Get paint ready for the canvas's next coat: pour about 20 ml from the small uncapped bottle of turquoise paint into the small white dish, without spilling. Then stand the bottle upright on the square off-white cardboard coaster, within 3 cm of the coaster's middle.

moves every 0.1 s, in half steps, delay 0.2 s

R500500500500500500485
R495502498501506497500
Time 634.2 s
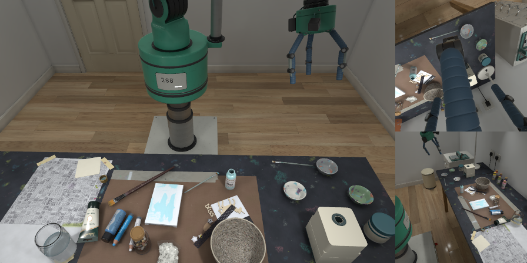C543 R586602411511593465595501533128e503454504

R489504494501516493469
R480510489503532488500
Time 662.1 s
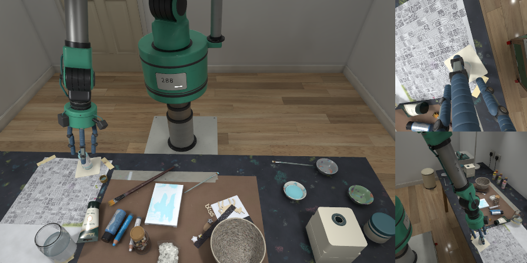C543 R390668401479595478465513593064e432484468

R508426514496498500521
R515414524491498500500
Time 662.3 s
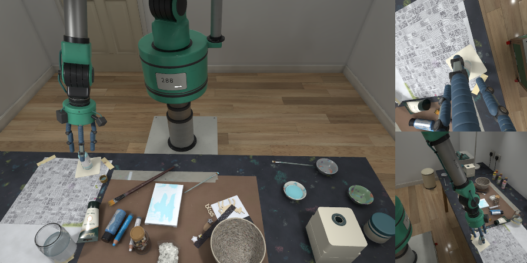C543 R391663402479595478465514593064e434479471

R521412532489498500529
R523416538487496501500
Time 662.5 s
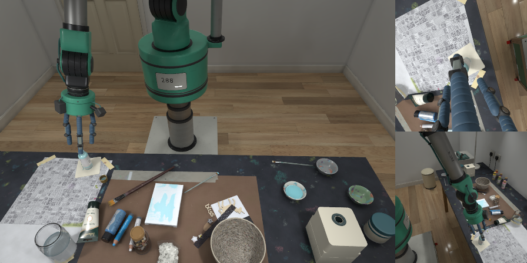C543 R392651405479594473464518591089e436472477

R522430534487496501506
R516452526489498500500
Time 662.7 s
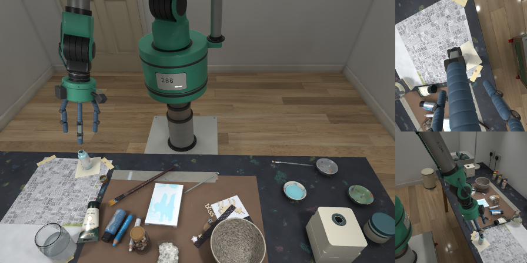C543 R395642410479592468462522590100e441464487

R512466517493500499500
R507486510497500499500
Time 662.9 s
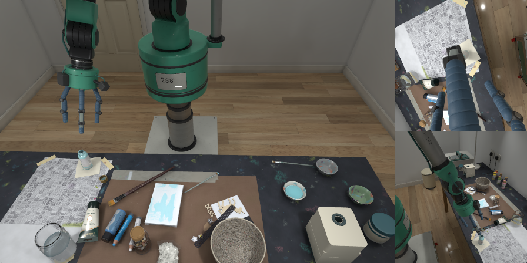C543 R396638412479591465462525589102e444460494

hold
hold
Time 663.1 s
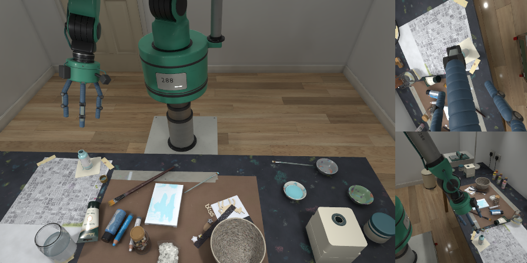C543 R397636413479591463462527588102e444458495

R499500498
hold
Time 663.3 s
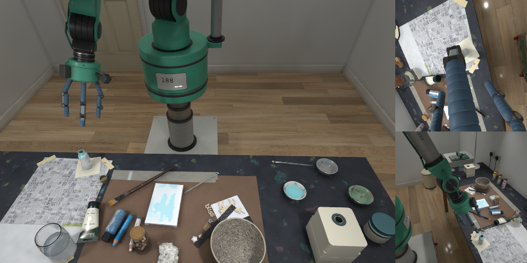C543 R397636413479591464462527588102e444459495

hold
hold
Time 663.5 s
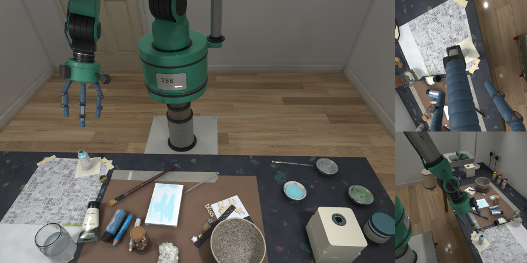C543 R397636413479591464462527588102e444458495

hold
hold
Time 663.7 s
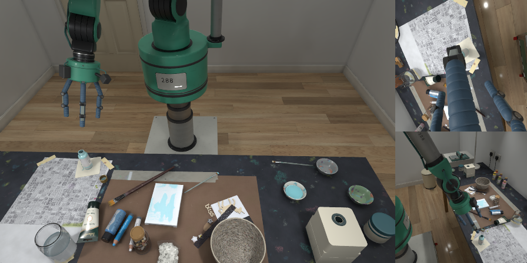C543 R397636413479591464462527588102e444458495

hold
hold
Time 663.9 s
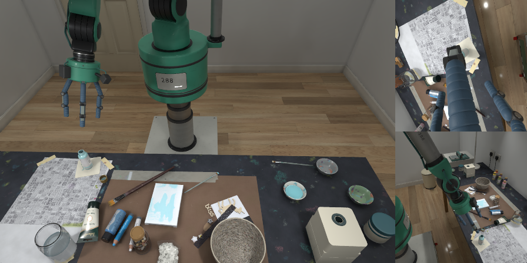C543 R397636413479591464462527588102e444458495

hold
hold
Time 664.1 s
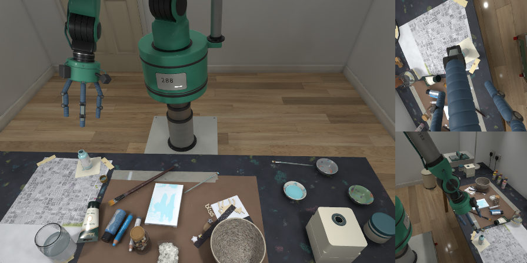C543 R397636413479591464462527588102e444458495

hold
hold
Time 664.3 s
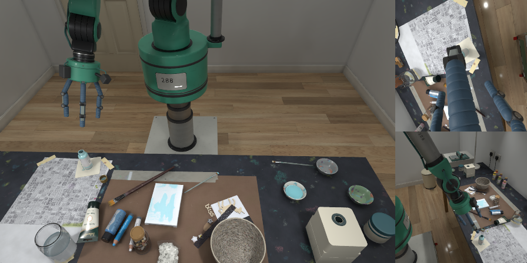C543 R397636413479591464462527588102e444458495

hold
hold
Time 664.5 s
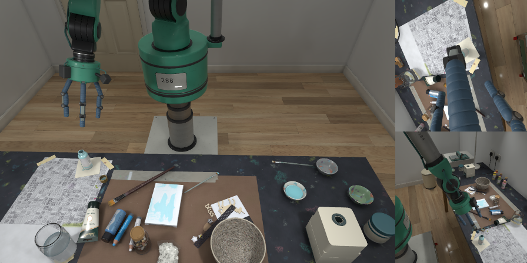C543 R397636413479591464462527588102e444458495

hold
hold
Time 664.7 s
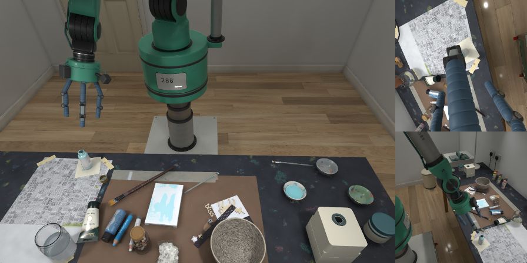C543 R397636413479591464462527588102e444458495

hold
hold
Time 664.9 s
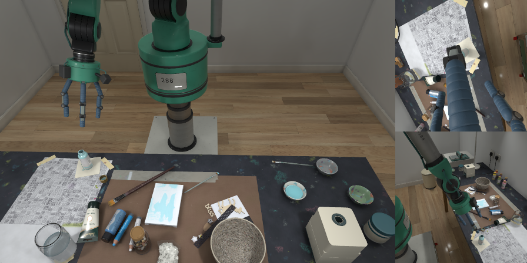C543 R397636413479591464462527588102e444458495

hold
hold
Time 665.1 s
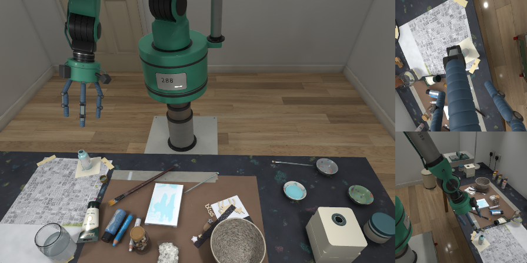C543 R397636413479591464462527588102e444458495

hold
hold
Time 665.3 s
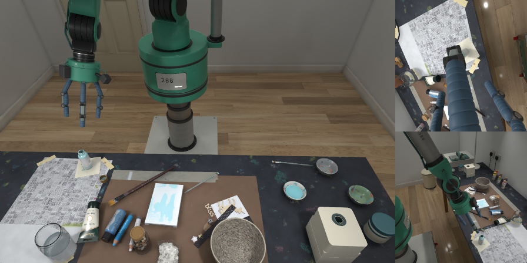C543 R397636413479591464462527588102e444458495

hold
hold
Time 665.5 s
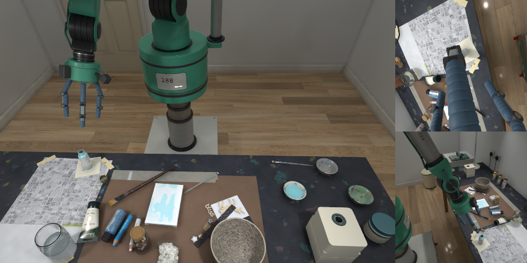C543 R397636413479591464462527588102e444458495

hold
hold
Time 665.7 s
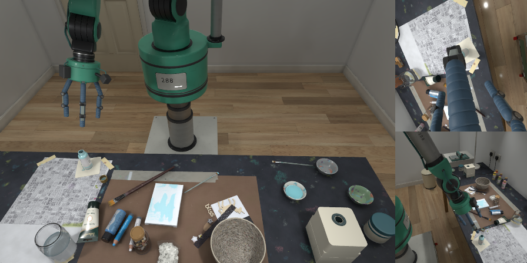C543 R397636413479591464462527588102e444458495

hold
hold
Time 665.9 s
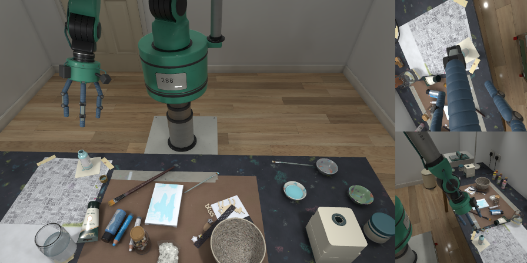C543 R397636413479591464462527588102e444458495

hold
hold
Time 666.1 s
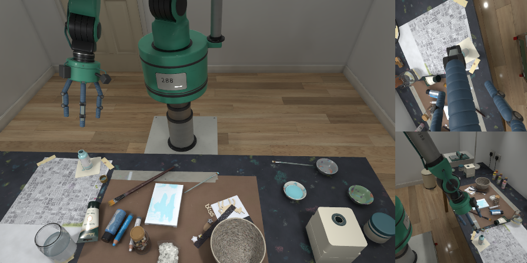C543 R397636413479591464462527588102e444458495

hold
hold
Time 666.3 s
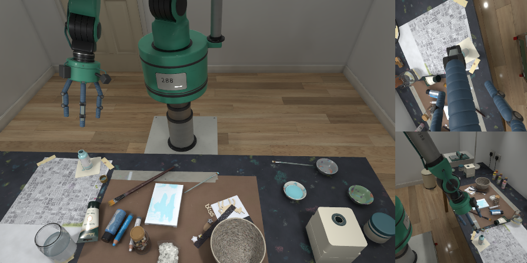C543 R397636413479591464462527588102e444458495

hold
hold
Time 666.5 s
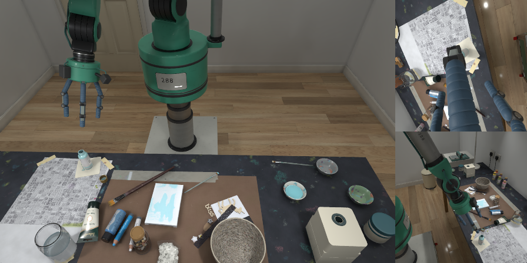C543 R397636413479591464462527588102e444458495

hold
hold
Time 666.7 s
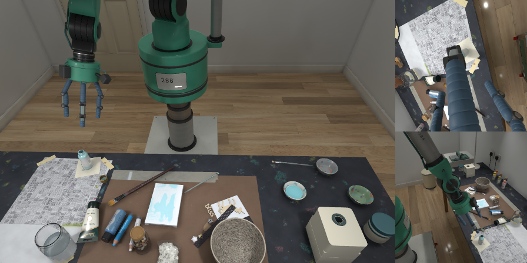C543 R397636413479591464462527588102e444458495

hold
hold
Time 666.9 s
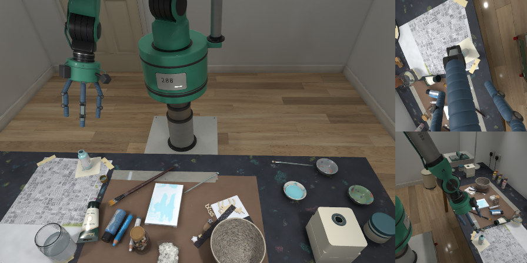C543 R397636413479591464462527588102e444458495

hold
hold
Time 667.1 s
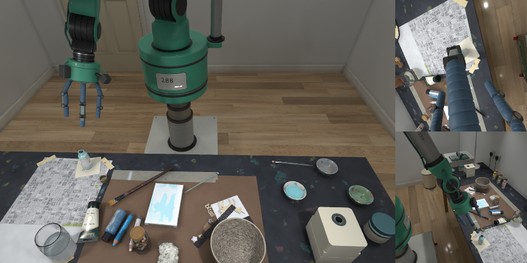C543 R397636413479591464462527588102e444458495

done
